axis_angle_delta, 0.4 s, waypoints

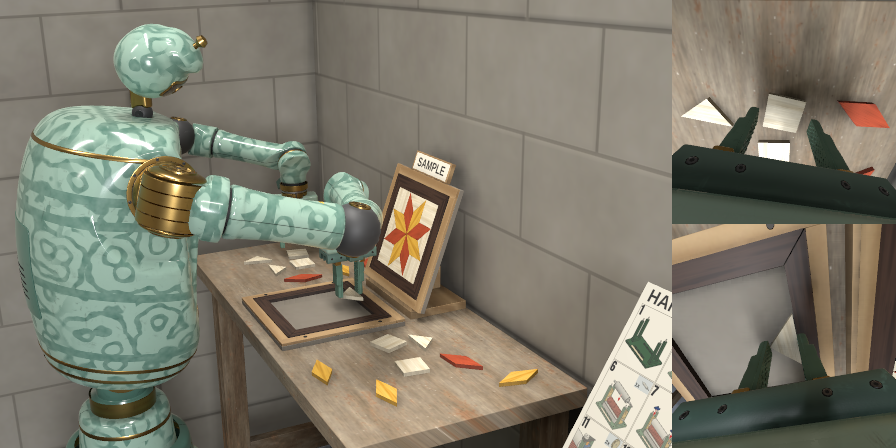R 486 1 844, 0 0 -100, 100 1 0, 33. L 508 376 838, 0 0 -100, 98 -22 0, 62. Base. Camera -174 -1552 1512, 36 88 -30, 92 -39 -3

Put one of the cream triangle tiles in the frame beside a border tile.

right position: 0.0 0.0 -0.1; gripper: 0.0
left position: 0.0 -0.1 -0.2
base: 0.0 0.0 0.0
